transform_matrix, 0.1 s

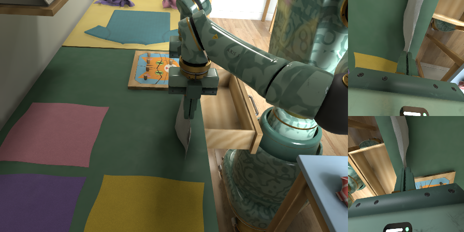R 470 86 885, 1 1 -100, 100 -5 1, 2. L 481 257 885, 0 1 -100, -100 4 0, 2. Base. Camera 577 760 1307, -9 -76 -65, -100 7 5
right matrix: 0.052 0.999 0.012 0.470 0.999 -0.052 0.006 0.086 0.006 0.011 -1.000 0.885; gripper: 0.002
left matrix: -0.041 -0.999 0.003 0.481 -0.999 0.041 0.012 0.257 -0.012 -0.002 -1.000 0.885; gripper: 0.002
base: 0.000 0.000 0.000

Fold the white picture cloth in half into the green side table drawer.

right matrix: 0.052 0.999 0.005 0.449 0.999 -0.052 0.003 0.076 0.003 0.005 -1.000 0.883; gripper: 0.001
left matrix: -0.041 -0.999 -0.002 0.459 -0.999 0.041 0.010 0.247 -0.010 0.003 -1.000 0.883
